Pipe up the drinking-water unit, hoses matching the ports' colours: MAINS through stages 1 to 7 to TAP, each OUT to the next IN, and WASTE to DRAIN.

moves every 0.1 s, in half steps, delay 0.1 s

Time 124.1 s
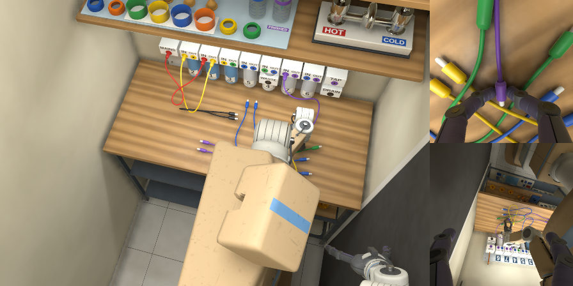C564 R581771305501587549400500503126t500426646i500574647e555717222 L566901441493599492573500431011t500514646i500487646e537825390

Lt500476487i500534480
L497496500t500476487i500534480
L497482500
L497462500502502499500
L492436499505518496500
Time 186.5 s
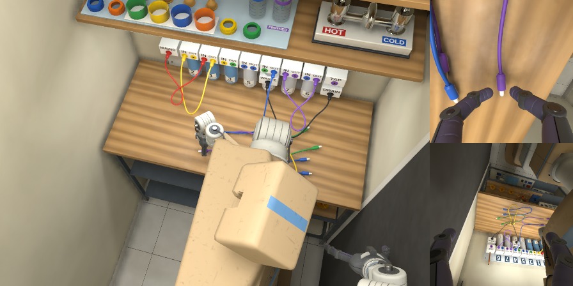C564 R581771305502587549400500504126t500426646i500574647e554717223 L468897438489599499504500400023t500520646i500480646e514825386

L497526500
L499518498
L499510498501500502500
hold
hold
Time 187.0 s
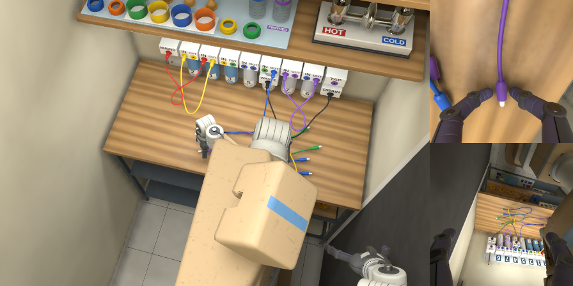C564 R581771305502587549400500504126t500426646i500574647e554717223 L468901438488599500504500400023t500520646i500480646e513825386

hold
L497502500t500495500i500504500
hold
L497502500i500504500
Lt500495500i500504500
Lt500495500i500504500
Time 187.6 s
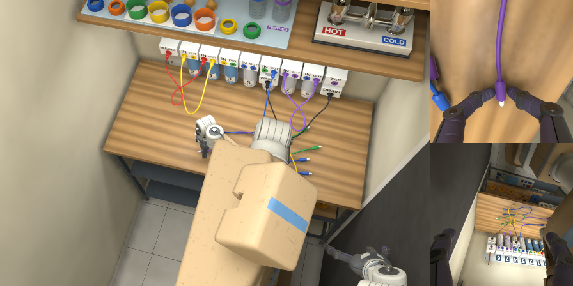C564 R581771305502587549400500504126t500426646i500574647e554717223 L468901438488599499504500400014t500516646i500485646e513825386

Lt500495500i500504500
Lt500495498i500506498
Lt500486493i500520490
Lt500478488i500532482
L498500501t500476487i500534479
L498484504
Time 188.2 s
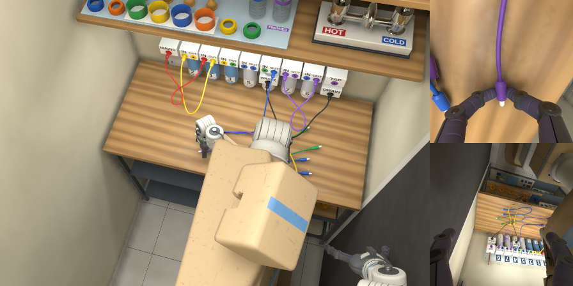C564 R581771305502587549400500504126t500426646i500574647e554717223 L468901438488599499504500400009t500513645i500487646e513825386

L499462508501500502500i500533480
L501432522502508503500
L506410534505516506500
L513398550509522508500
L525396562512528509500
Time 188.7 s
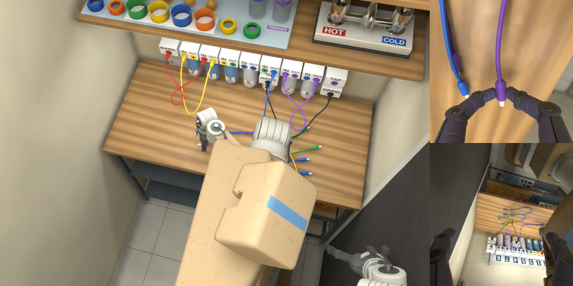C564 R581771305502587548400500504126t500426646i500574647e554717223 L469886444484599503497503400009t500513645i500487645e515825386

L540404568513534510500
L555410571513538510500
L571420566514540509500
L583430560513542507500
L595442548512544506500
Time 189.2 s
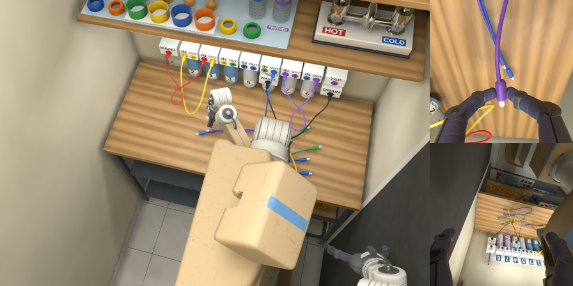C564 R581771305502587548400500504126t500426646i500574647e554717223 L486861464479595523461513409009t500513645i500487645e519826390

L603448539511546504500
L609456524510546503500
L615462515508548501500
L616470504504548499500
L620474496502550499500
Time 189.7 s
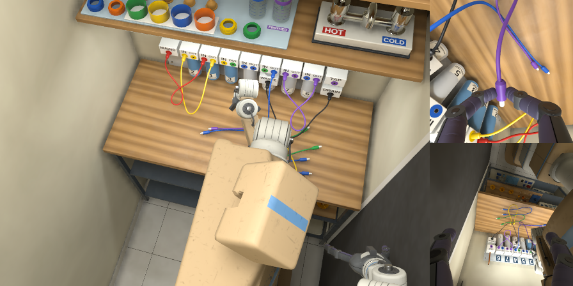C564 R581771305502587548400500504126t500426646i500574647e554717222 L512851471487592536429518431009t500513645i500487645e530826390

L623478489497550500500e557496499
L622480485496548501500e556494500
L622484482493548500500e551492504
L620486479490546500500
L623490476486546501500
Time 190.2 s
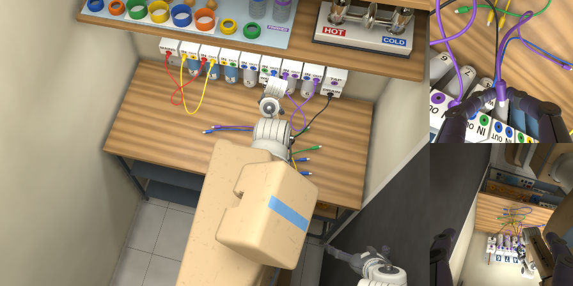C564 R581771305502587548400500504126t500426646i500574647e554717222 L549846467503594534405514471009t500513645i500487645e542825390

L620492476485544504500
L623496479484542505500
L623498483484540505500e526484543
L623502496483538508500e523478560
L619506514484534509500
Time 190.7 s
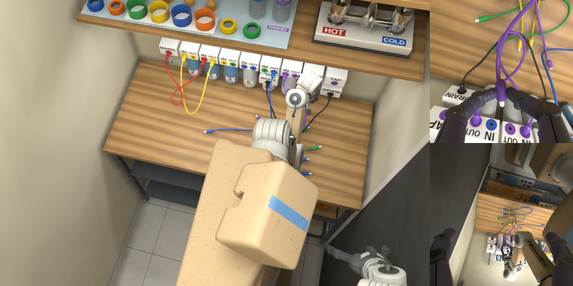C564 R581771305502587548400500504126t500426646i500574647e554717222 L578846462507598520400507504009t500513645i500487645e550821400

L610510544486530511500
L594516569489526509500
L563518575492516503500
L537518568496508501500
L518516547
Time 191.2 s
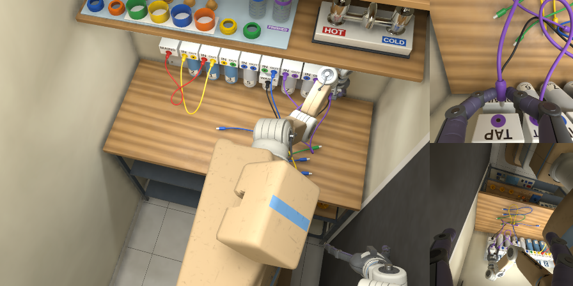C564 R581771305502587548400500504126t500426646i500574647e554717222 L604851478501600508403499526009t500513645i500487645e560805422

L505512526
L499506511
hold
L497496500
hold
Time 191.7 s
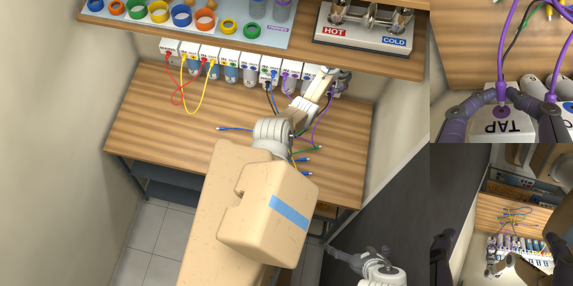C564 R581771305502587549400500504126t500426646i500574647e554717222 L605853482502600509403500526009t500513645i500487645e560802426

hold
hold
L496496495
hold
hold
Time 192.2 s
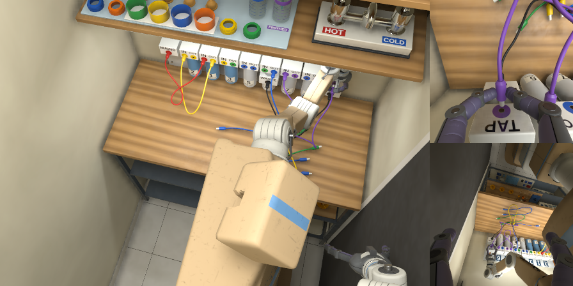C564 R581771305502587548400500504126t500426646i500574647e554717222 L605853482502600509403500526009t500513645i500487645e560802425

L496494498
hold
hold
hold
L501496504497502500500t500468479i500545466
L503496510493504500500t500464475i500549459
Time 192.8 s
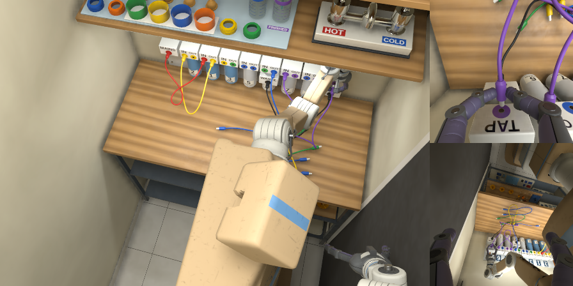C564 R581771305502587548400500504126t500426646i500574647e554717222 L605853482502600508403500526009t500513645i500487645e561801426

L501494512i500549458
L499494511t500464475
L501494512
L501496512
L501496512
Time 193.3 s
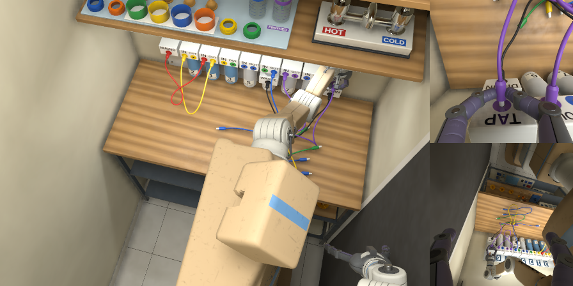C564 R581771305502587548400500504126t500426646i500574647e554717222 L606853485501600505404500528008t500512644i500487645e562795431

L502494516
L504494522
L504496522
L504494522
L505494524
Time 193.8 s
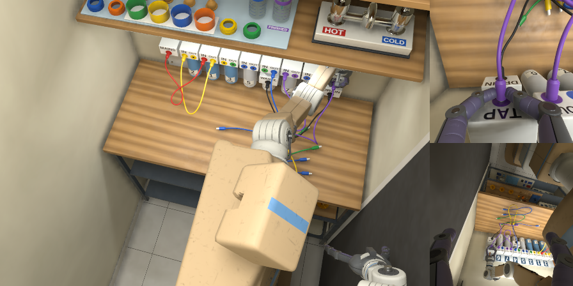C564 R580771304502587549400500504126t500426646i500574647e554717222 L606853487501600504404499528008t500512644i500488645e564789434

L505496524
L504496522
L502494509
L499494498
L496494495
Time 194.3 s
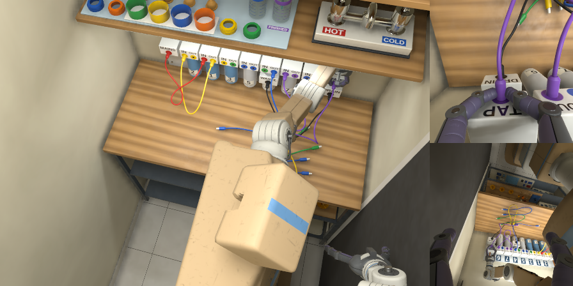C564 R581771305502587549400500504126t500426646i500574647e554717222 L607853488501600505404500528008t500512644i500488645e563790434

L495494494
L495494494
hold
hold
hold
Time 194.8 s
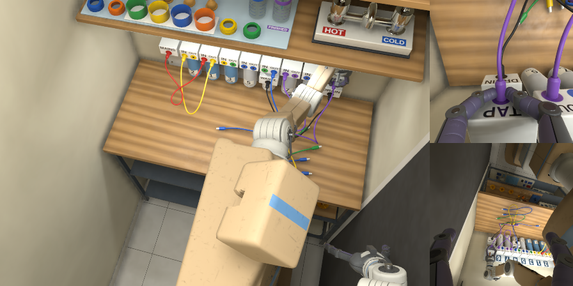C564 R581771305502587548400500504126t500426646i500574647e554717222 L607853488502600506404500528008t500512644i500488645e562793432

Lt500471483i500541472
L496492495t500490495i500516493
Lt500501500i500499500
L496492495t500503500i500497500
L493482490t500503500i500497500
L487472480502500499500
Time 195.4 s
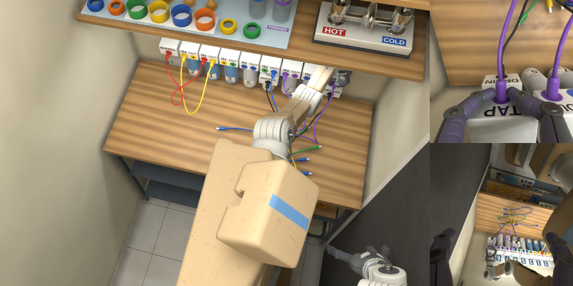C564 R581771305502587549400500504126t500426646i500574647e554717222 L606852487502600505404500528014t500516645i500485646e562794432

L469464463505494494500i500498500
L445460449508484491500t500502501i500497501
L419468441513474487500t500503501
L398478439518466484500
L385490445518458481500i500499500e459572398
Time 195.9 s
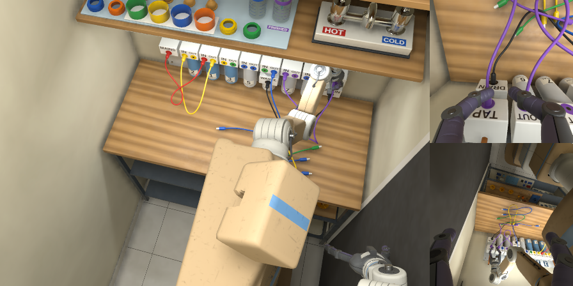C564 R581771305502587548400500504126t500426646i500574647e554717222 L591844475510598517401509511021t500519646i500482647e556814412

L382498454517454482500
L380506461513450485500
L380510468511448484500
L381514473506446488500
L383520476501444492500
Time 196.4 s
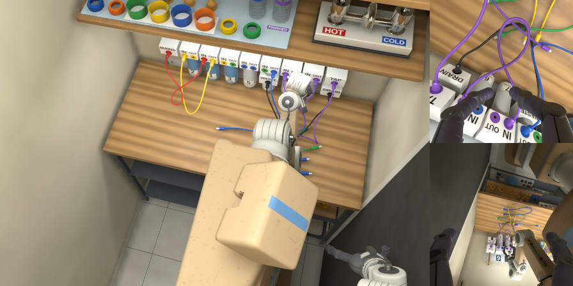C564 R581771305502587548400500504126t500426646i500574647e554717222 L561846466514593534408524470022t500519646i500481647e546824389

L387532481495444494500
L393542482491446494500
L402558484485446497500
L416576489479448496500
L441594492475452497500
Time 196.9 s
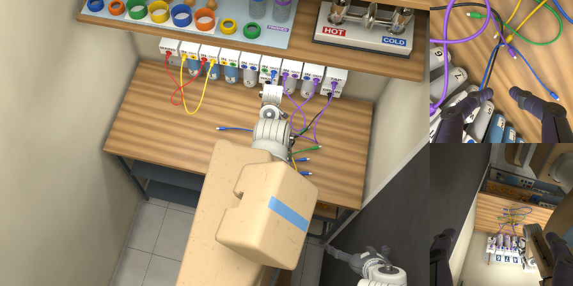C564 R581771305502587549400500504126t500426646i500574647e554717223 L535860462503596527434523428022t500519646i500481647e537826383

L465606494472454496500
L497608500470458498500
L521604504472462496500
L536586505479472499500
L544562504487484500500
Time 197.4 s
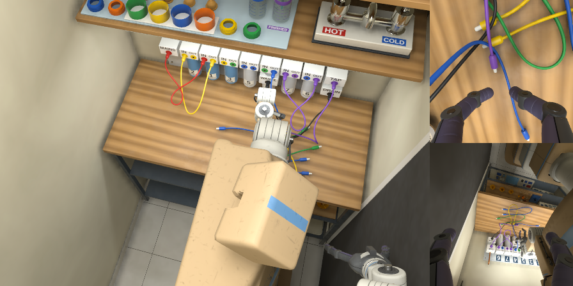C564 R581771305502587549400500504126t500426646i500574647e554717222 L535887462500600503465503406022t500519646i500481647e529826393

L538540504494492499500
L527522502
L513508500
hold
hold
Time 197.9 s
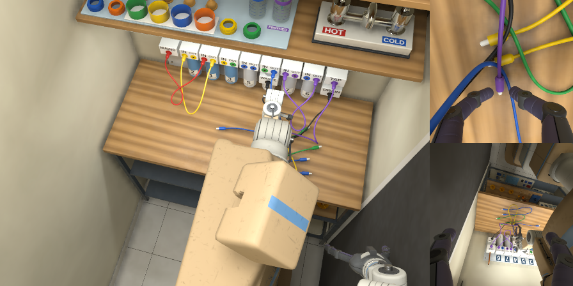C564 R581771305502587549400500504126t500426646i500574647e554717222 L542894463500600500469500405022t500519646i500481647e530825396

hold
L499496498
hold
L499496498
L500496500
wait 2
L499498498
hold
L498500501
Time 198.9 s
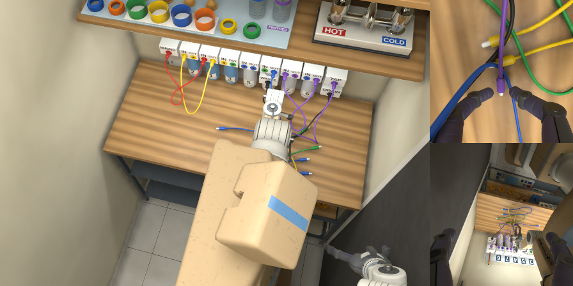C564 R581771305502587548400500504126t500426646i500574647e554717222 L542894463500600500468500405022t500519646i500481647e530825396

L500506507500502500500
L501514512
L500522510500504500500
L499524506
L498518501500502500500
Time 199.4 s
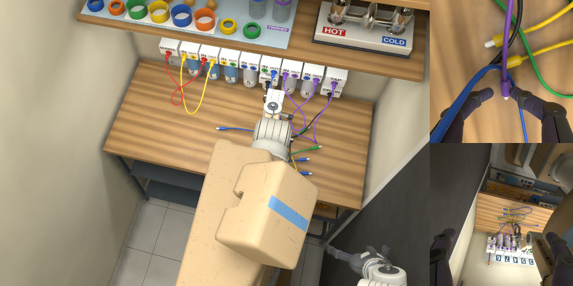C564 R581771305502587548400500504126t500426646i500574647e554717222 L543899465500600500466500406022t500520646i500481647e531824400

L497508500
Lt500501500
Li500499500
hold
Lt500501501
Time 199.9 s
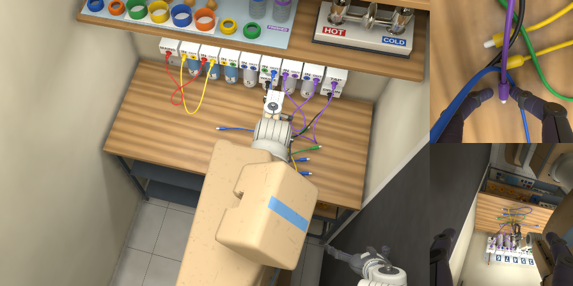C564 R581771305502587549400500504126t500426646i500574647e554717222 L543900465500600500466500406022t500520645i500480647e531824401

L498502497t500497501i500505500
L495502494t500496501
L496504491t500495500i500505500
Lt500495500i500505500
Lt500495500i500505500
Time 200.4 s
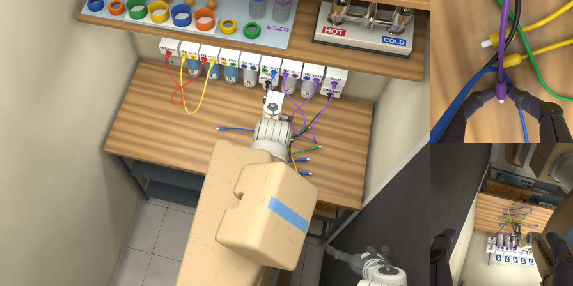C564 R581771305502587549400500504126t500426646i500574647e554717223 L543900464499600500466500406013t500515646i500485647e530824400

Lt500498499i500504498
Lt500487495i500519492
Lt500478490i500531483
Lt500474486i500536478
Li500534479
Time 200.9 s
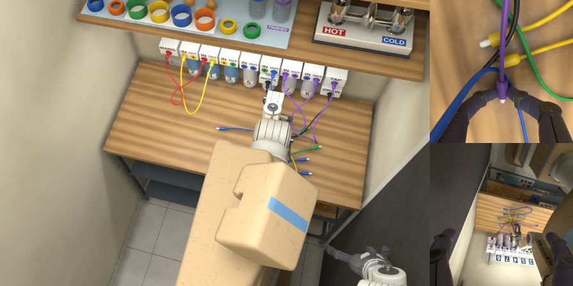C564 R581771305502587549400500504126t500426646i500574647e554717223 L543900464499600500466499406008t500514645i500489646e530824400

L498496501
L498480504t500475487
L493456500503504500500
L479426489509516498500
L468404474519532498500
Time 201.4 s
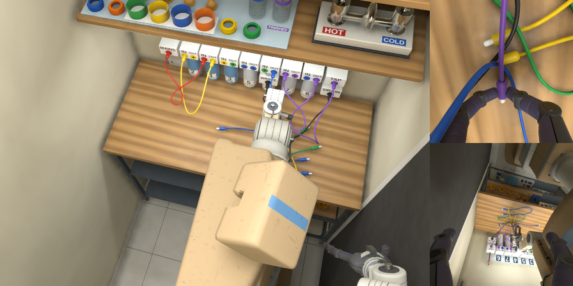C564 R581771306502588548400500504126t500426646i500574647e554717222 L540889464500600504459504409008t500513645i500489646e530825396

L463394465524546499500
L472394466527554502500
L488394471528560507500
L507396480527564509500e557494459
L525400493521564511500e562490485
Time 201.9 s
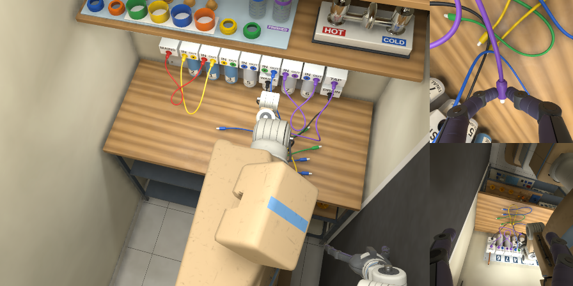C564 R581771305502587548400500504126t500426646i500574647e554717223 L537865458504597526423520439008t500513645i500489646e538826378

L542408506518564514500e551490511
L558420523514566515500
L568438543509566516500
L571466564503564518500
L568488582500560520500
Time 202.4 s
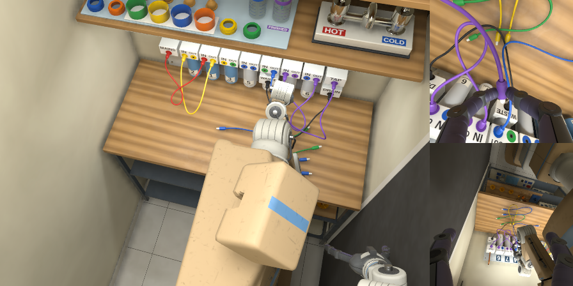C564 R581771305502587549400500504126t500426646i500574647e554717222 L555848468508594532400509499008t500513645i500489646e547824389

L557504597499554518500
L543510598497542512500
L530514585498528507500
L519516564500512503500
L509514541500504500500
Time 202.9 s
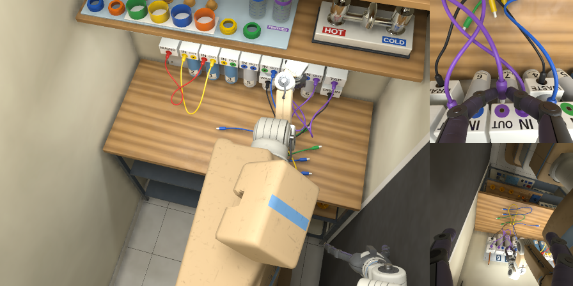C564 R581771305502587549400500504126t500426646i500574647e554717222 L564852490507596527404499526008t500513645i500489646e543817413

L503510523
L499504508
hold
hold
hold
hold
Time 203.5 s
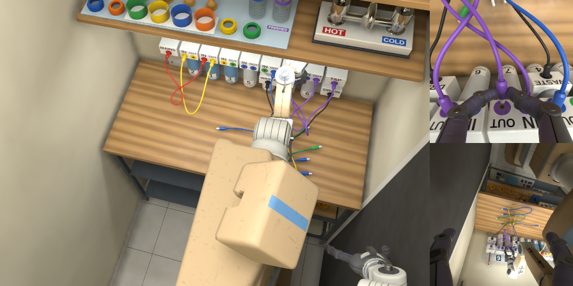C564 R581771305502587548400500504126t500426646i500574647e554717222 L565853492507596527404500526008t500513645i500489646e542816416

hold
L496498498
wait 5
L502492506496500501500t500471483i500539473
L505490514490500503500t500463475i500548459
L505492516t500462474i500549457
L503494513i500549456
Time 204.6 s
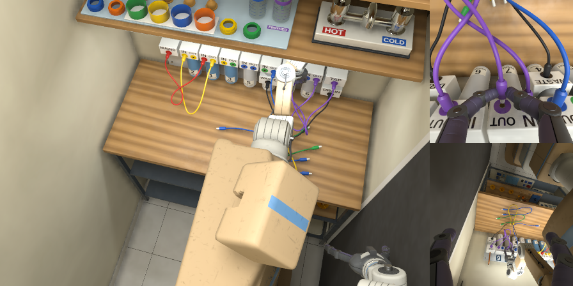C564 R581771305502587549400500504126t500426646i500574647e554717222 L566853494506597523403500526007t500513645i500489646e543813421

L500494513
L500494513t500463474
hold
L499496506
hold
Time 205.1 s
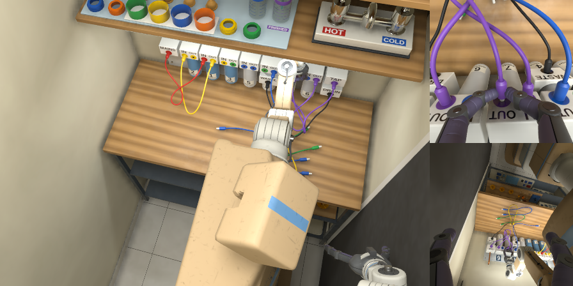C564 R581771305502587549400500504126t500426646i500574647e554717222 L566852496506597522403500526006t500512645i500489646e542812423

hold
hold
L499496506
L501496512
L503496518
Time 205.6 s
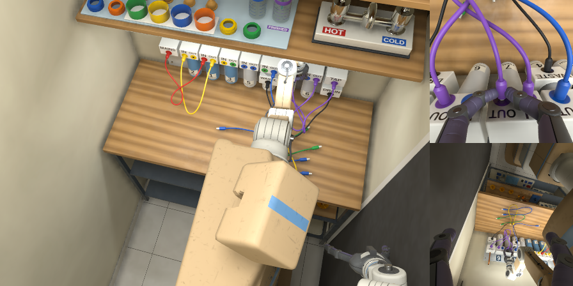C564 R581771305502587549400500504126t500426646i500574647e554717222 L566852497506597522404500526006t500512645i500489646e542811424

L504496522
L505496526
L508496530
L504500522
L503502518
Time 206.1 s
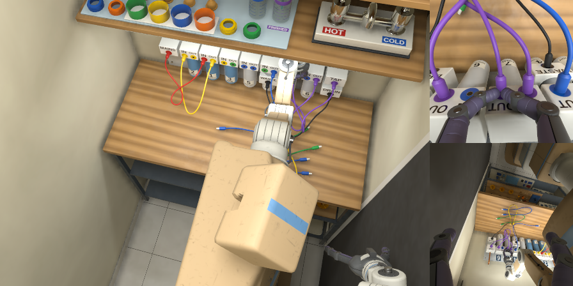C564 R580771304502587549400500504126t500426646i500574647e554717222 L567852499505597522404500526000t500507642i500490645e542808427

L500502510
L497502500
L495502494
L494502489
hold
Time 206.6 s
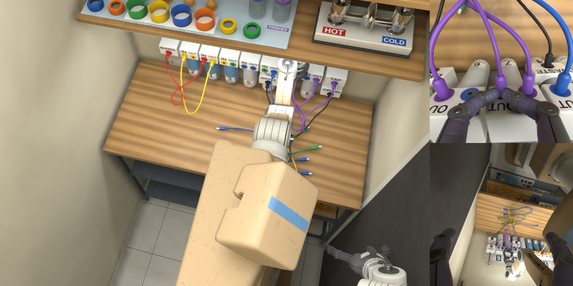C564 R581771306502588548400500504126t500426646i500574647e554717223 L567852499506597523404500526000t500507642i500490645e542810425

hold
hold
hold
L496502491t500469478i500548458
L497502492t500478486i500538472
